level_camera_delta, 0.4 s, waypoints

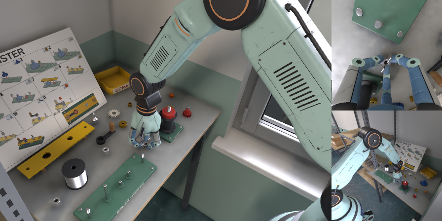R -22 647 567, -1 100 0, -78 -1 63, 16, tips 0 -16 145, 13 7 145, -15 8 145. Base. Camera 660, 5 66 75, 100 -7 0

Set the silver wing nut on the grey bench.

R500499500500500500513t500492500i508505500m493504500 B500500500
